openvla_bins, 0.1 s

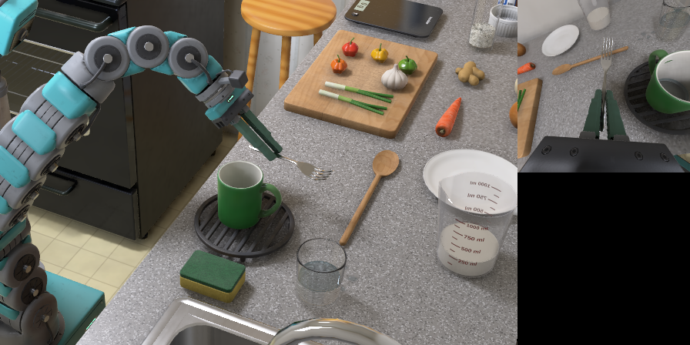R 25 -40 1590, 67 70 25, -59 70 -40, 8. Camera 1947, 4 -79 -62

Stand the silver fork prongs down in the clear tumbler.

130 126 117 145 145 128 0
